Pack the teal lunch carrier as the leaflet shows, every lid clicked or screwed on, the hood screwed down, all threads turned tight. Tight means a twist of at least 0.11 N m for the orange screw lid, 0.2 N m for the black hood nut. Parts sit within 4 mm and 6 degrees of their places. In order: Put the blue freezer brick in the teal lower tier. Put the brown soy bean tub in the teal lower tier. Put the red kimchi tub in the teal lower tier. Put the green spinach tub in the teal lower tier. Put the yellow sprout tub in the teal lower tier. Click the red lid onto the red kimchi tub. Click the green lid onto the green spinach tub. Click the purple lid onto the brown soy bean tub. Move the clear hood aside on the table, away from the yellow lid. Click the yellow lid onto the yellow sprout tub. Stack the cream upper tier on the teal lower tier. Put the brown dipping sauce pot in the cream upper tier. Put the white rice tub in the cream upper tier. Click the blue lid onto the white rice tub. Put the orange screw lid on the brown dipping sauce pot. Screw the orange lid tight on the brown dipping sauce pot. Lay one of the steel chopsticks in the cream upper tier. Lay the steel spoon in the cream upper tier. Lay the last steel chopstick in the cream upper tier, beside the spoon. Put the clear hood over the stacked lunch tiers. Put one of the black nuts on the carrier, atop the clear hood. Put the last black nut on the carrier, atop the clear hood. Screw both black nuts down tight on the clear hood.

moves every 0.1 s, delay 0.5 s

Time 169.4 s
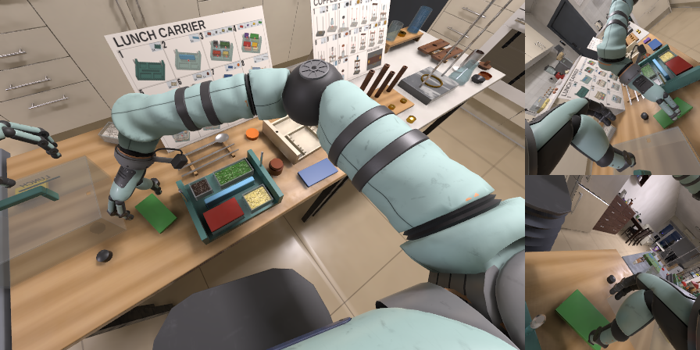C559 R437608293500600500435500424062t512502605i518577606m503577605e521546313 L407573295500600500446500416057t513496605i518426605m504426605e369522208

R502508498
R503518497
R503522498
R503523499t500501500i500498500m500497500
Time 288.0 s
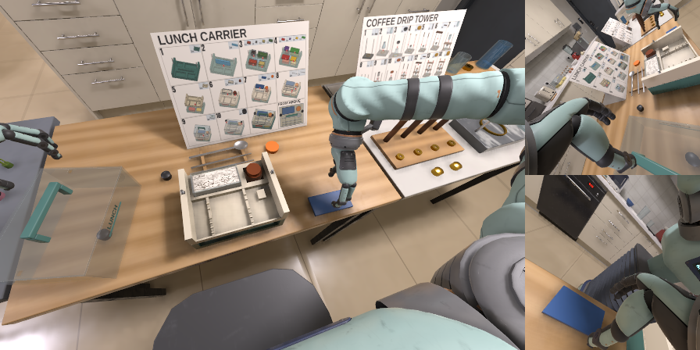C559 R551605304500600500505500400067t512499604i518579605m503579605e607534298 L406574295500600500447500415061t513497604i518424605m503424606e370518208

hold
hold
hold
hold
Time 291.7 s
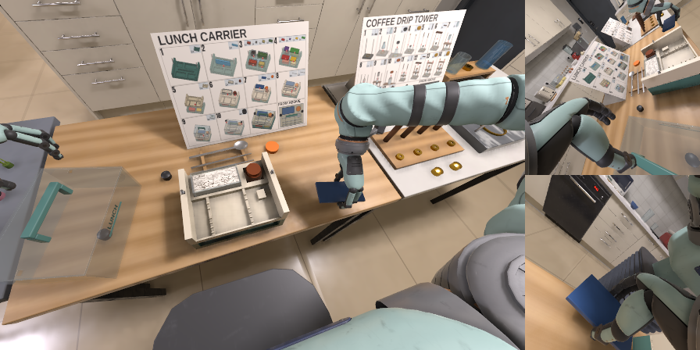C559 R554606303500600501501501400051t512506605i518569606m503570605e610533295 L406574295500600500447500415061t513497604i518424605m503424606e370518208

R482490501499518501500
R477491501500518500500
R474492501500518500500
R473493501500519501500e494496506
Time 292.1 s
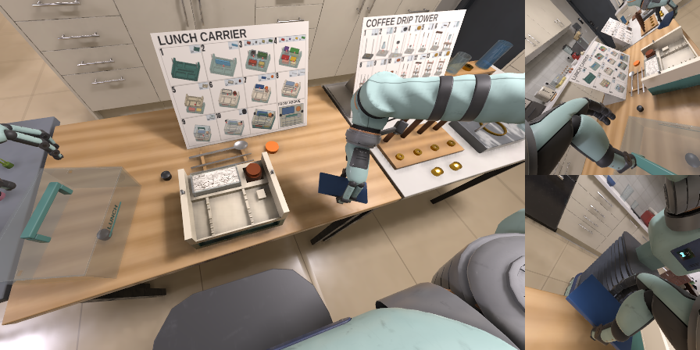C559 R553600303500600501473501404051t512506605i518569606m503570605e613530290 L406574295500600500447500415061t513497604i518424605m503424606e370518208

R474493501501519501500e493495506
R474492501501518500500e494499507
R475492501500518501500
R475493501500518501500
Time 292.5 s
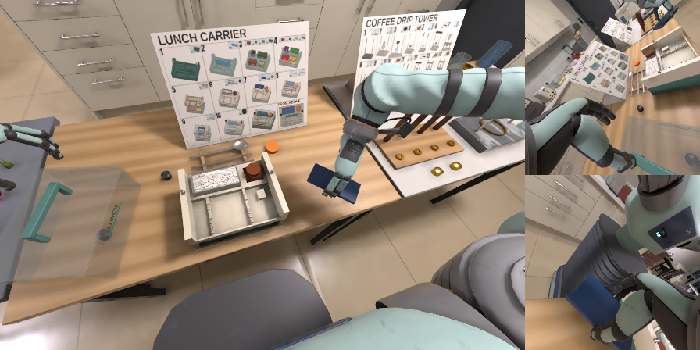C559 R545596304500600500447500415051t512506605i518569606m503570605e613529290 L406574295500600500447500415061t513497604i518424605m503424606e370518208

R475494501500518501500
R476493501501519501500
R476493500501519500500
R476493501500518501500
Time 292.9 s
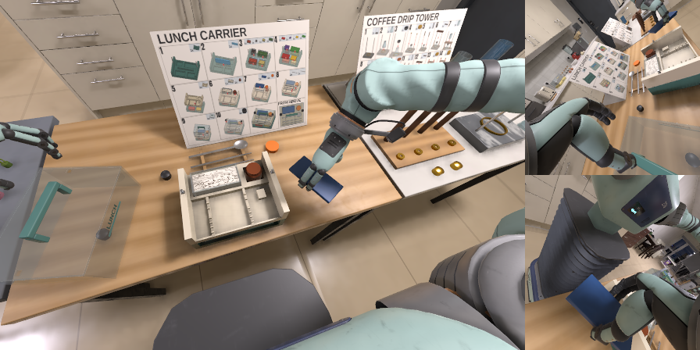C559 R533593305501600500425501434051t512506605i518569606m503570605e611528292 L406574295500600500447500415061t513497604i518424605m503424606e370518208

R477494501500517501500
R486496500501511501500
hold
hold
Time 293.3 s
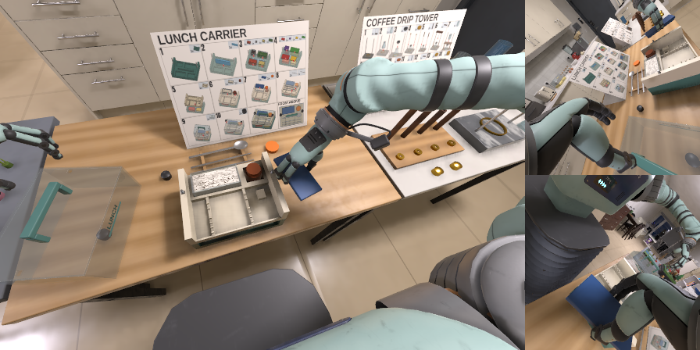C559 R522591306500600500410500457051t512506605i518569606m503570605e608527295 L406574295500600500447500415061t513497604i518424605m503424606e370518208

hold
hold
hold
R501499500
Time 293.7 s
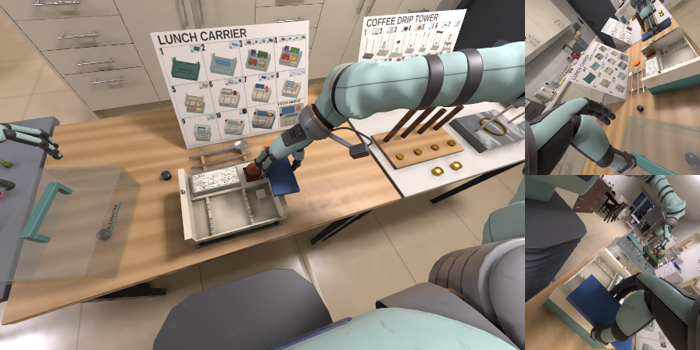C559 R513589307500600500402500479051t512506605i518569606m503570605e604526299 L406574295500600500447500415061t513497604i518424605m503424606e371518208

hold
R501499499
hold
hold
R490496500500508500500
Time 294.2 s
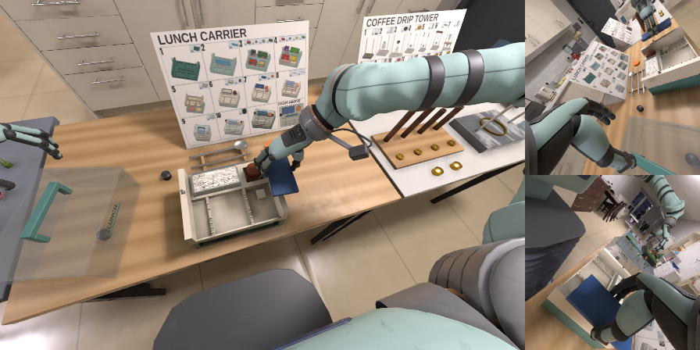C559 R513589306500600501402500480051t512506605i518569606m503570605e604526299 L406574295500600500447500415061t513497604i518424605m503424606e370518208

R479494501500516500500
R475493501500518500500e479488513
R475492501500519500500e478488513
R475492500500519500500e475492514
R475492500500518501500e474494514
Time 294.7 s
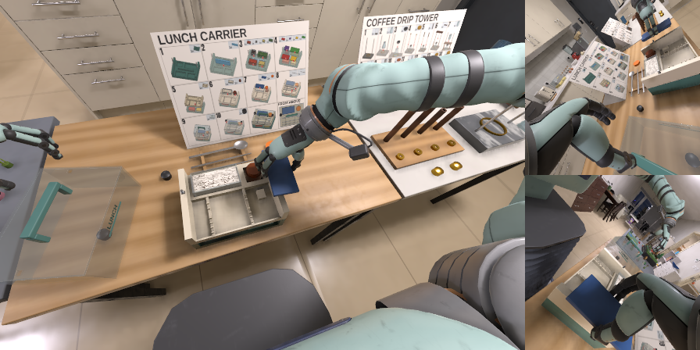C559 R513589307500600501402500481051t512506605i518569606m503570605e604526299 L406574295500600500447500415061t513497604i518424605m503424606e370518208

R475493501501518501500e471494514 Le500500502
R474493501501519500500
R473493501500519500500
R473492502500519501500
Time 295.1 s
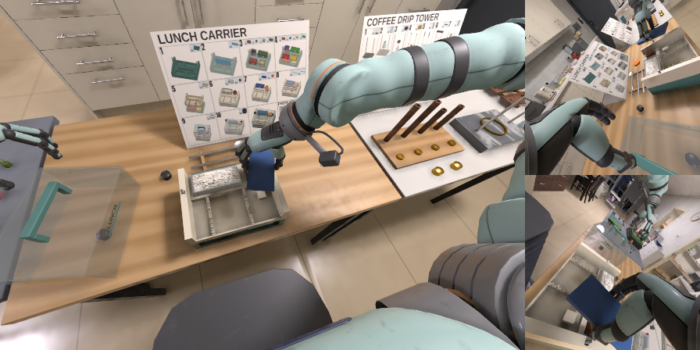C559 R502586308501600500400501509051t512506605i518569606m503570605e596522304 L406574295500600500447500415061t513497604i518424605m503424606e371518208

R476494501501519501500
R479496500501518501500
R483500500500518501500
R488505500500518500500
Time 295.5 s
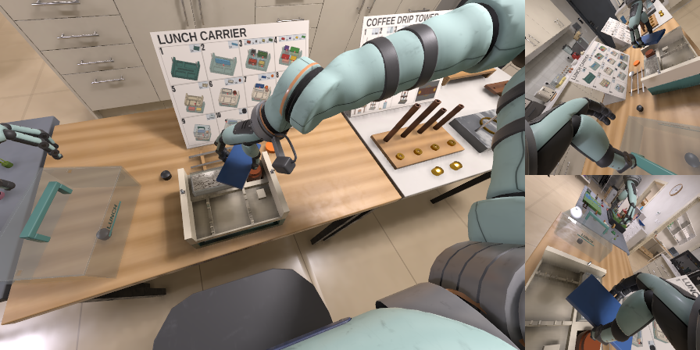C559 R490584309501600500407501537051t512506605i518569606m503570605e584518310 L406574295500600500447500415061t513497604i518424605m503424606e370518208

R493509500501518500500
R497511499501519500500
R500513499500519500500
R501513499500518501500
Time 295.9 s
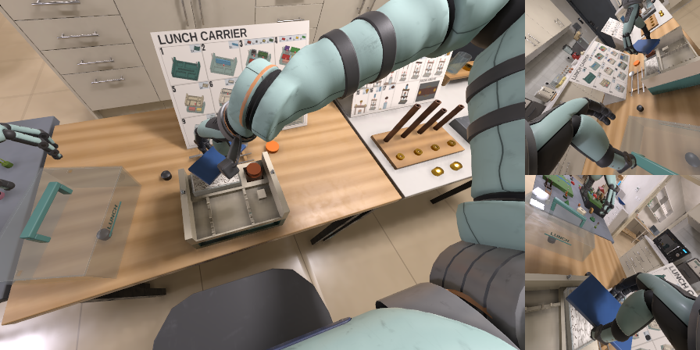C559 R480583310500600500421500561051t512506605i518569606m503570605e568515314 L406574295500600500447500415061t513497604i518424605m503424606e371518208

R501514499501518501500
R501514499501518500500
R501511499500515500500
R501507499500510500500
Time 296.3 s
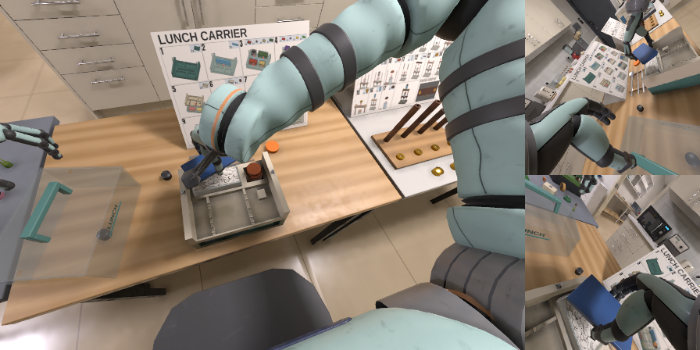C559 R476587310500600500442500581051t512506605i518569606m503570605e556514315 L407574295500600500447500415061t513497604i518424605m503424606e371518208

R502503499500505500500
hold
hold
hold
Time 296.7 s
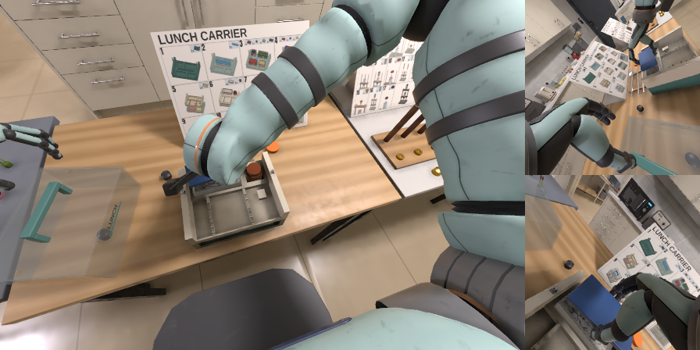C559 R476594310500600500466500594051t512506605i518569606m503570605e546515315 L407574295500600500447500415061t513497604i518424605m503424606e371518208

hold
R501500499
R501502499
R501504500499501500500
R501504500499501501500
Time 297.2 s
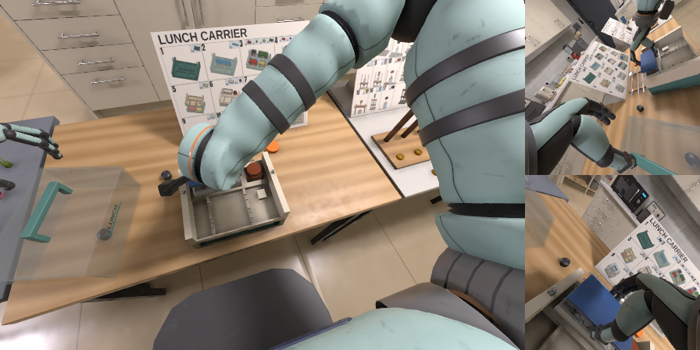C559 R477596310500600500472500596051t512506605i518569606m503570605e542515314 L407574295500600500447500415061t513497604i518424605m503424606e371518208

R502504500499500501500
R502504499
R501504499
R501504499500501501500
R501504499
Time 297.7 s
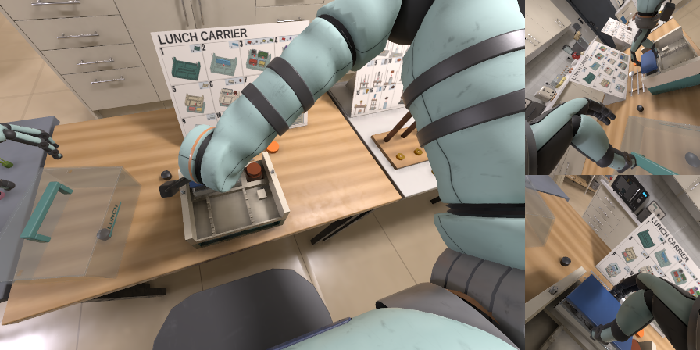C559 R477597310500600499473501596051t512506605i518569606m503570605e542516315 L407574295500600500447500415061t513497604i518424605m503424606e371518208

R501504499
R501504499
R501503499
hold
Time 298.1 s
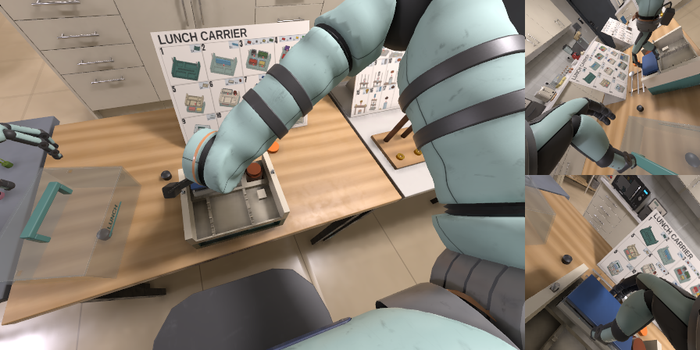C559 R477600310499600498473501596051t512506605i518569606m503570605e542518315 L407574295500600500447500415061t513497604i518424605m503424606e371518208

R501499499
hold
hold
hold
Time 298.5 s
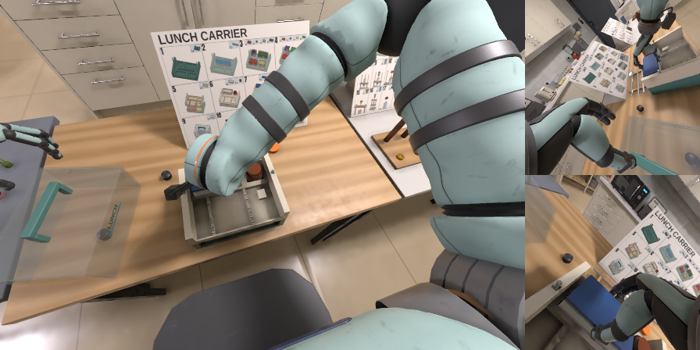C559 R477602310499600498474501596051t512506605i518569606m503570605e541520316 L407574295500600500447500415061t513497604i518424605m503424606e371518208

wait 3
R502502500499500500500t502525496i499484497m501492498
R503505500499499500500t502526496i499483497m501491498
R503507499
R502508499m500492499
R502508499
R502508499
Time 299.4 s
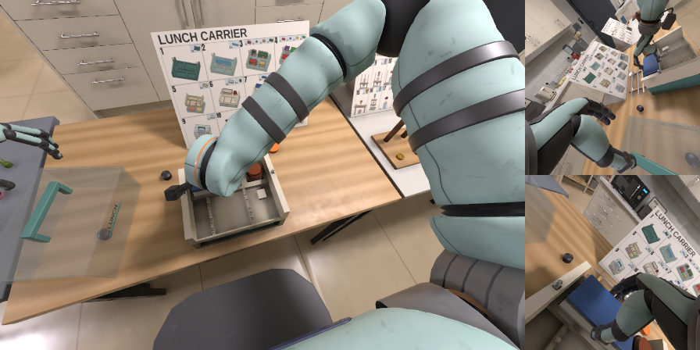C559 R476602310499600499474501596051t512506605i518569606m503570605e541520316 L407574295500600500447500415061t513497604i518424605m503424606e371518208

R502508499
R503507499
R503502499
R502497499
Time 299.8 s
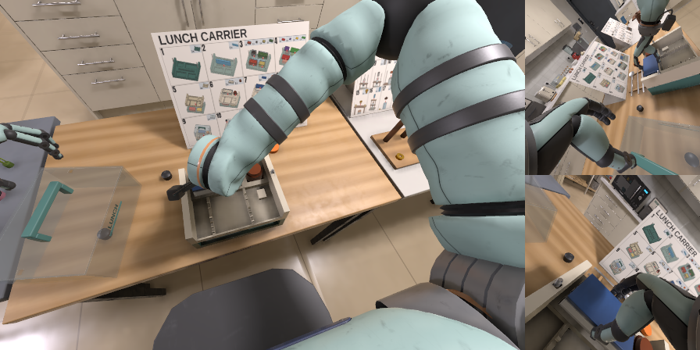C559 R476603311498600498473501596050t513507605i518569605m504570604e542521317 L407574295500600500447500415061t513497604i518424605m503424606e371518208

R502498499
hold
hold
hold
